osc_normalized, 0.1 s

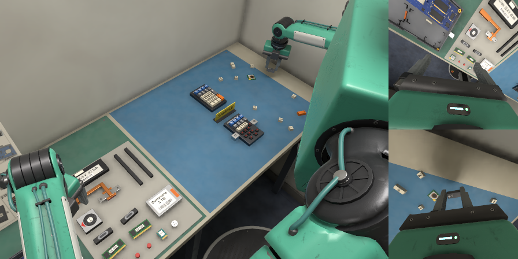R 282 -729 70, 0 -9 -100, -100 -4 0, 34. L 560 309 257, 0 0 -100, 0 -100 0, 110. Base. Camera 214 486 943, 21 -62 -76, -92 -39 6

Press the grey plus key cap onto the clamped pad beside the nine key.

[-0.007, 0.166, 0.011, -0.007, -0.001, -0.051, 1.00, 0.000, 0.000, 0.000, 0.000, 0.000, 0.000, -1.00, 0.000, 0.000, 0.000]
